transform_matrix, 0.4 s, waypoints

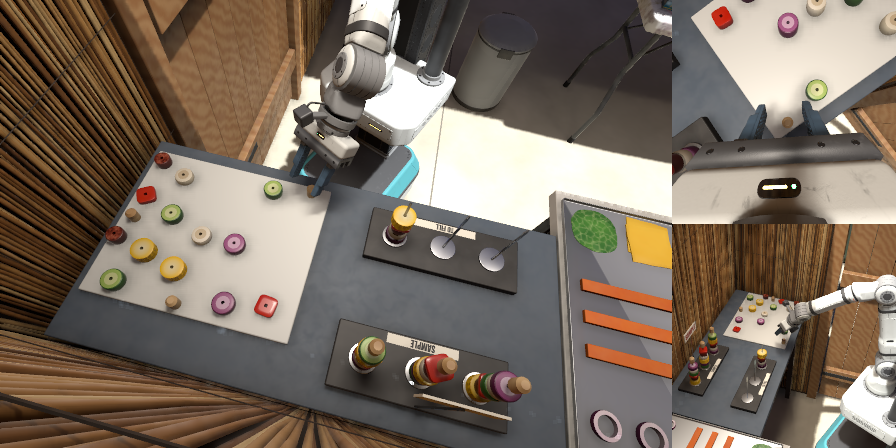R 561 167 84, 53 -7 -85, -14 -99 0, 51. Camera 857 415 665, -39 -22 -89, -60 80 6
matrix: 0.838 -0.144 0.527 0.561 -0.124 -0.990 -0.073 0.167 0.532 -0.004 -0.847 0.084; gripper: 0.051

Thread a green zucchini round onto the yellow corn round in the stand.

matrix: 0.799 -0.326 0.505 0.584 -0.276 -0.945 -0.173 0.103 0.534 -0.001 -0.846 0.061
